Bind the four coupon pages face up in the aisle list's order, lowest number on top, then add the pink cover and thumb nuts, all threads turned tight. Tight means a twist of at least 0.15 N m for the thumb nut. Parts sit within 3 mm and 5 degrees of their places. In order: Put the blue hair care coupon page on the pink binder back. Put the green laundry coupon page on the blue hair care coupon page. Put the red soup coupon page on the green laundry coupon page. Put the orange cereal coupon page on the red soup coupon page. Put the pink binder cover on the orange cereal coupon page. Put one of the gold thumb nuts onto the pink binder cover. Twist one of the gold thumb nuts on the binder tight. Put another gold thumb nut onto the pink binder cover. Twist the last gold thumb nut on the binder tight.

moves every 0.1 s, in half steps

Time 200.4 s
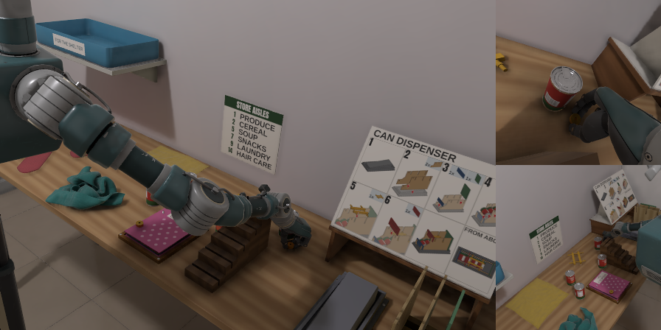C528 R553708520495599512591500541018t515530625i524564625m507563626r490540566l479539559e484629444

Rt500507498i499498500m500497499
Rt501516495i499496498m499494497r500500497l500500498
Rt503524492i498492497m499490496
Ri499491497m499490496r500500497l501500497
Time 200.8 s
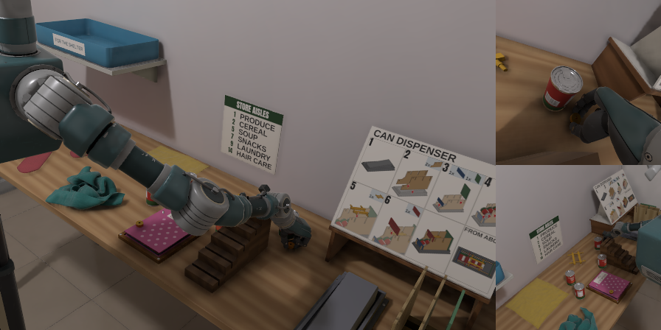C528 R553708520495599512591500541016t516533624i524564625m506563625r490540564l479539558e484629444

Rt502520493i499490497m500489496r500500497
Rl501501498
Ri498490497r500500497l500500498
Rt501519493r500500497l500500498
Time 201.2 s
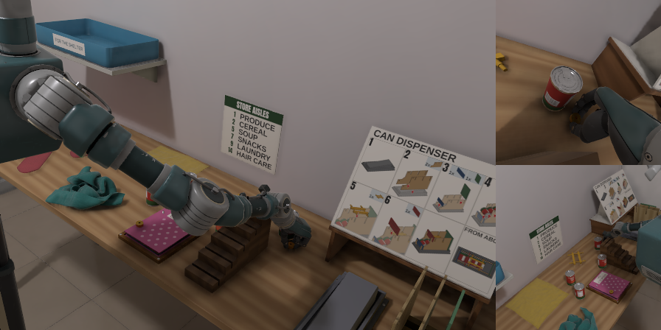C528 R553708520495599512591500541015t516533624i524564625m506563625r490540561l479540555e484629444

hold
Rr500501497l500501498
hold
R496494501
R496488499r500501498l500501498
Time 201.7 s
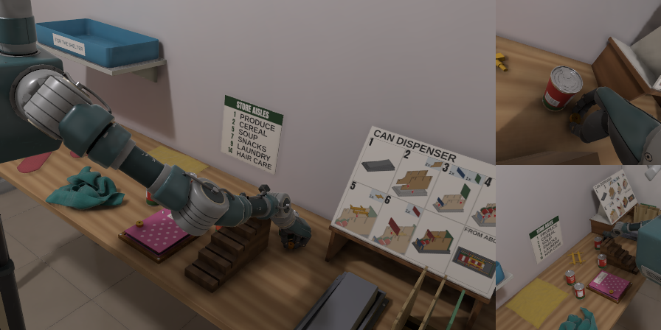C528 R553708520495599512591500541015t516533624i524564625m506563625r490541558l478541553e484629444

R497472495
R499452489498500499500
R495426475498496499500t500519493r500502499
R487406465500490500500
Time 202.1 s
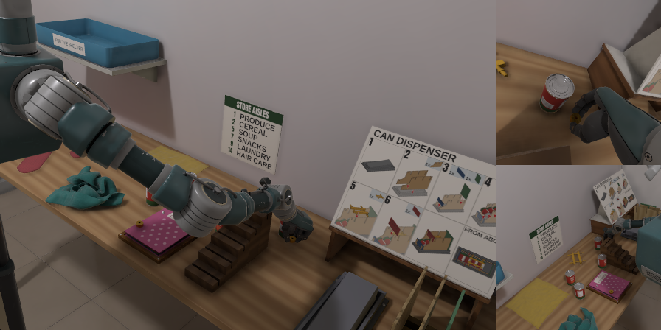C528 R553699518495599511591500542015t516533624i524564625m506563625r490542556l478542551e486625437

R477398451500480500500
R465398444500468500500
R447408440499454502500
R427420443499442502500
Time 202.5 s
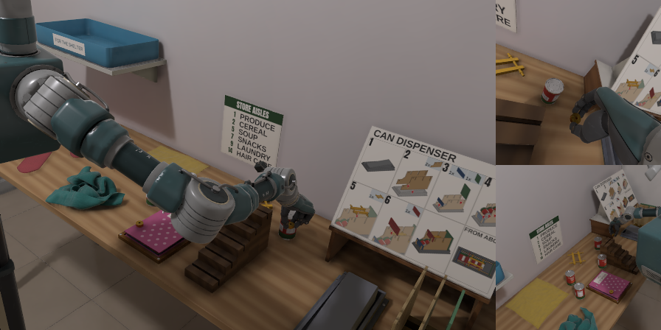C528 R546678506493599510580499561015t516533624i524564625m506563625r490543556l478542551e487613417

R408436452501432502500
R394450464501426502500
R387466487501422502500
R383482509501420502500
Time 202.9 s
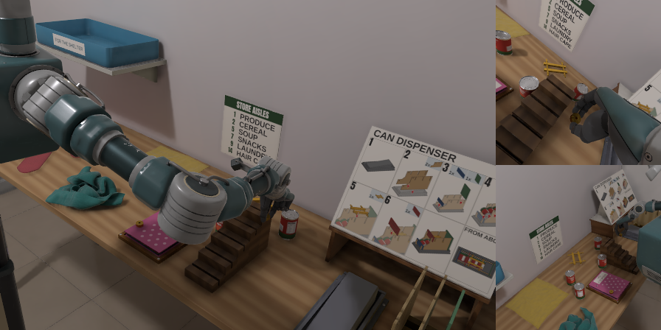C528 R526668498490599505539500592015t516533624i524564625m506563625r490543556l478542551e483602403

R382498532501418502500e506508514
R379508548501418502500
R380514558499420502500
R381518563499420502500
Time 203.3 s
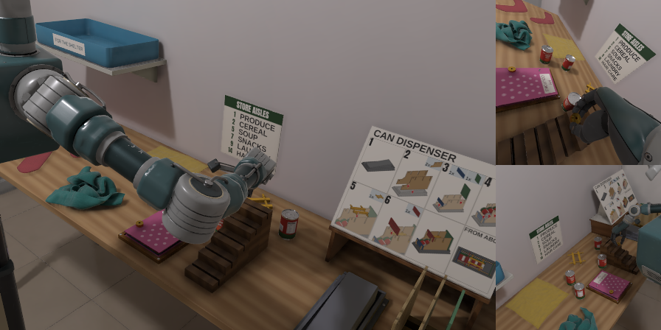C528 R501669507489599497481500598015t516533624i524564625m506563625r490543556l478542551e485607410

R386524566501422502500
R392530570501426502500
R397534574500428500500e511552612
R399538579500430500500e505546623
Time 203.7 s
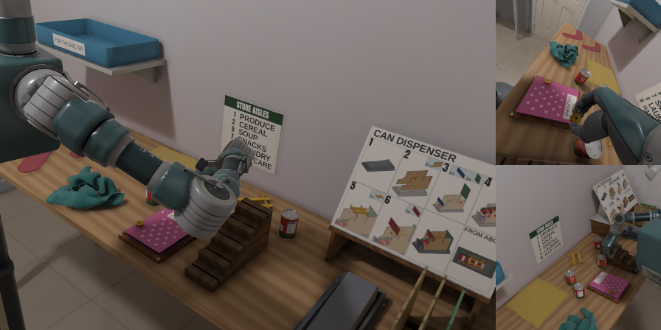C528 R478675521491599492432500573015t516533624i524564625m506563625r490543556l478542551e488619430

R404542578500432500500
R404542576500434500500
R413544568502442501500
R427550557502450501500
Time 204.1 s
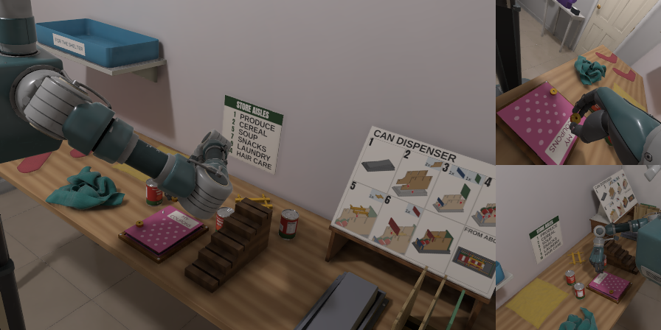C528 R459685537496599489406500533015t516533624i524564625m506563625r490543556l478542551e485628458

R444550542500462500500
R460546528500474500500
R476536516500486500500
R485526508500494500500
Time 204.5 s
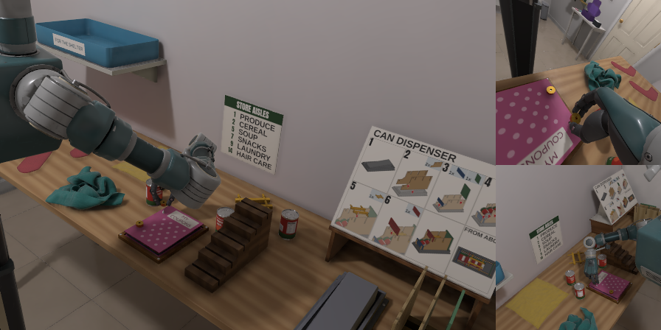C528 R450695544498599487401500512015t516533624i524564625m506563625r490543556l478542551e478632471

R491512503
R496504501502500499500
hold
R498500499500500500500
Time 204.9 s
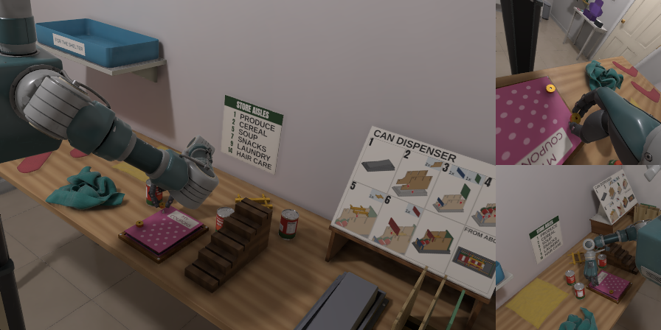C528 R450697545499599488401500511015t516533624i524564625m506563625r490543556l478542551e478633472

Rt500518494m499489495
hold
R500500500
R502502501
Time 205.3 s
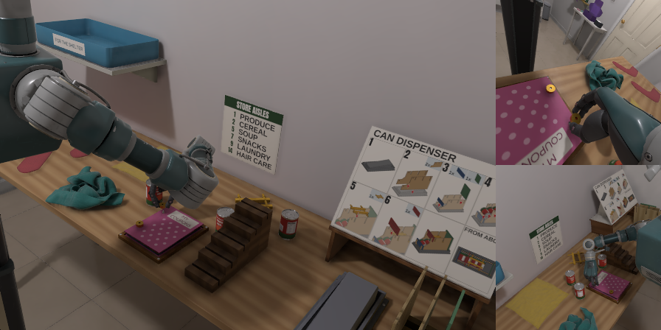C528 R450697545499599488401500511015t515533624i524564625m505563625r490543556l478542551e477633472

R502506501
R500508500
R498510499
R498510499
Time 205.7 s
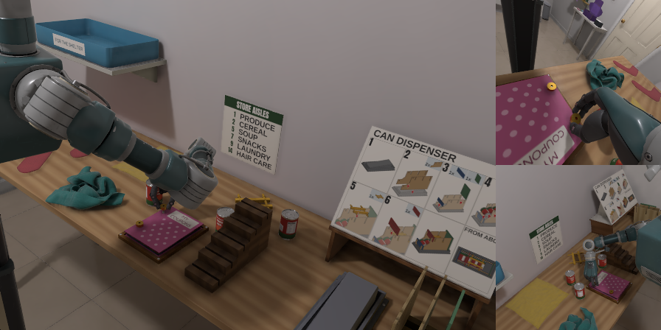C528 R450698545498599488401500511015t515533624i524564625m505563625r490543556l478542551e477633473

R498510501
R498510501
R496510499
R498510499
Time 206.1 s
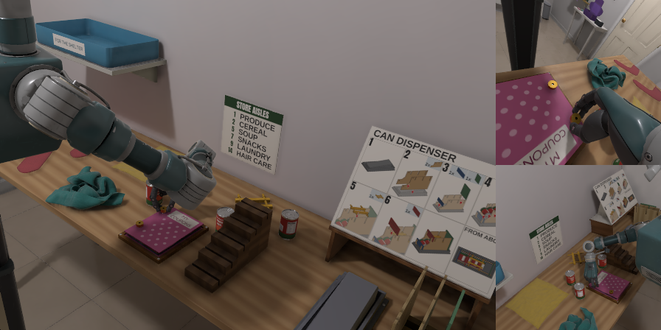C528 R450701545499599488401500511015t515533624i524564625m505563625r490543556l478542551e476634473

R498510501e500496506
R498498499e499500502
hold
R498500499
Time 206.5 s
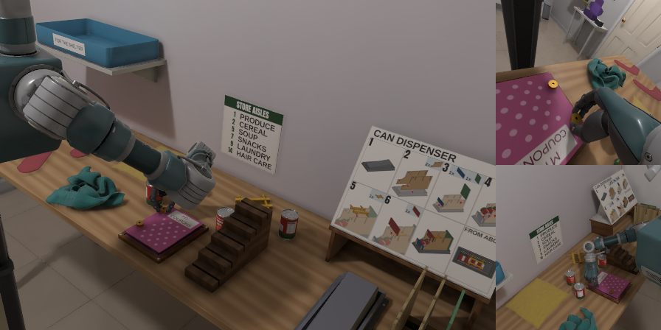C528 R450701545498599488401500511015t515533624i524564625m505562625r490543556l478542551e476634473

hold
hold
hold
R498500499501524498500
R500500500501552498500
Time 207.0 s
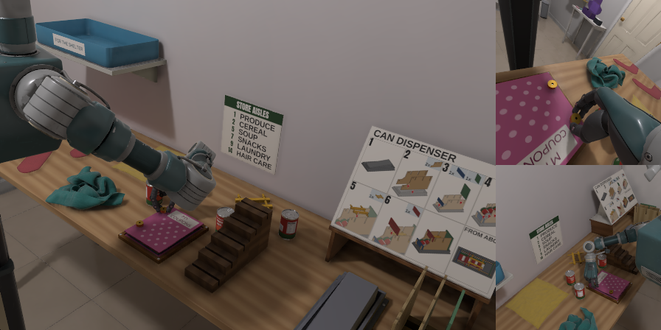C528 R450701545498599488402500518015t515533624i524564625m505562624r490543556l478542551e476635471

R501500498501578498500t499518494m501491496
R498500499501596498500
R498500499500598500500
R498500499500592500500
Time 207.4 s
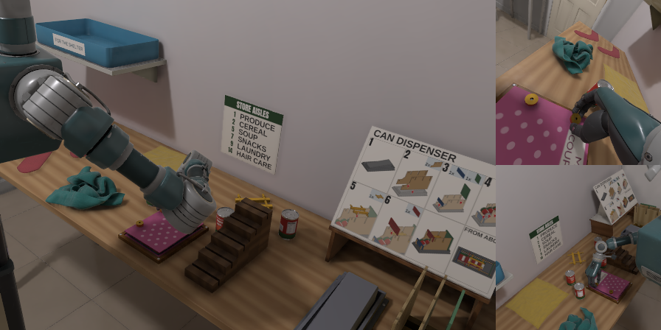C528 R451701544492599492431501573016t514532624i524563625m507563625r490543556l478542551e477638453

R498500499500588500500
R498500499501586498500
R496500501501588498500
R496500501501592498500
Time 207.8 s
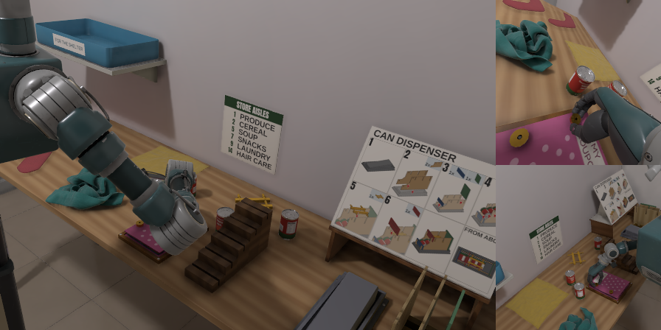C528 R450701544489599498488500599016t514532624i524563625m507562624r490543556l478542551e472643440

R495500503501600498500
R495500503501608498500t503519494m499491497
R497500503501612498500
R497500503501612498500
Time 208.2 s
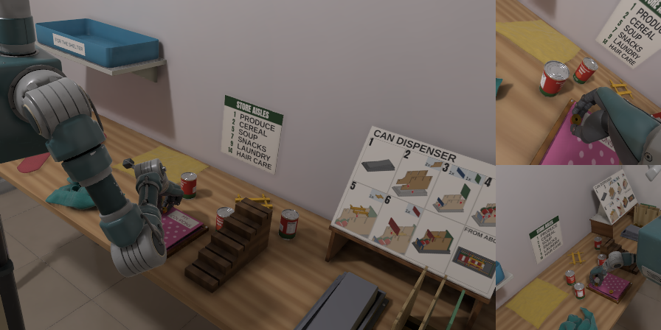C528 R450701544490599508560500580016t513531625i523562624m506562625r490543556l478542551e450658438

R496498505501612498500e370550559
R496498505499612498500
R498498506498612499500e390520595
R496500505498612499500t504518494i499495498m500493497e427504604
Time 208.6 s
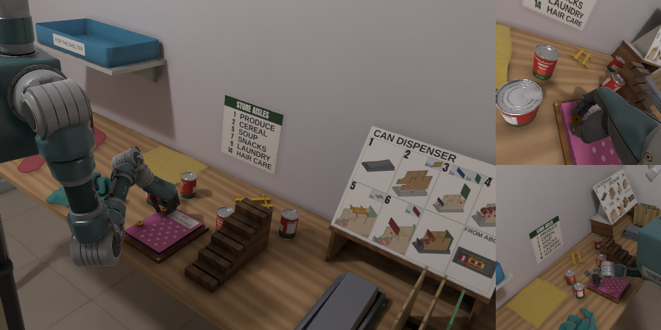C528 R450701544499599513599500511016t512531625i523561624m506562625r490543556l478542551e424666452

R496498505498596499500t502507498i500498499m500497499e480492594
R498498506499574498500t500499500i500501500m500500499e513486575
R498498506498544499500t500498500m500500499e517488549
R497498503498518499500t501499500i500502500m500501500
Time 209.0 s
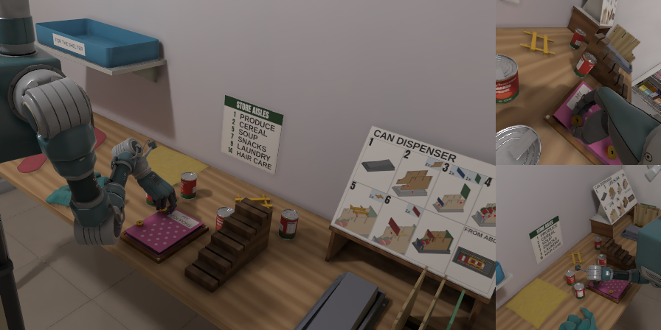C528 R450701544506599512590500457019t511528625i523562624m506564625r490543556l478542551e422665467

Rt502499500i500503500m500502500
Rt502496500i500505500m500504500
Rt503494500i500506501m500507500r500499502l500499501
Rt502496500i500504501m500505501r500498506l501498505
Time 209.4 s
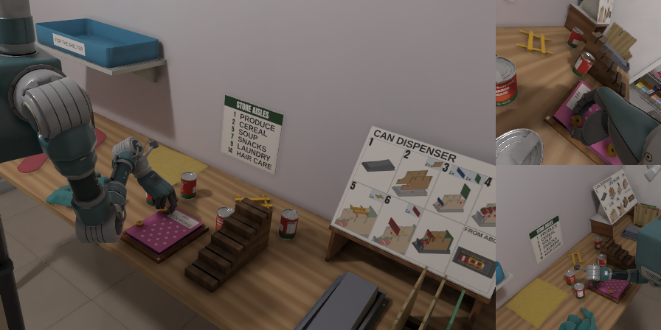C528 R450701545506599512590499456028t513525625i523567625m506568625r490543556l478541551e423664467

Rm500502501r500498505
Rt501501500i500501500r500497504
Rm500499500r500498504l500500504
Rl500500504
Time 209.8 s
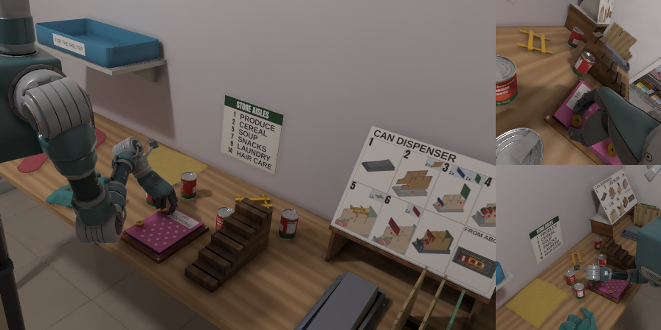C528 R450701545506599511590499456031t515524625i523569625m506570626r490539562l479539556e423664467

hold
R498500499r500501502
R496500499495490503500e518498497
R493500494484466506500
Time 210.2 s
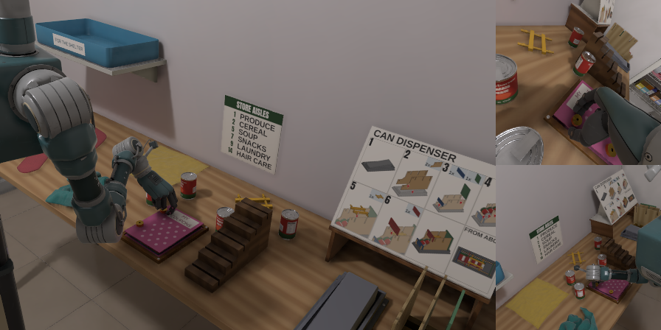C528 R450701545505599510591500458031t515524625i523569625m506570626r490540565l479539559e424664467

R496500493477436506500e559496472
R497500495484406504500
R501500496495388503500
R501500496499382502500e607472407
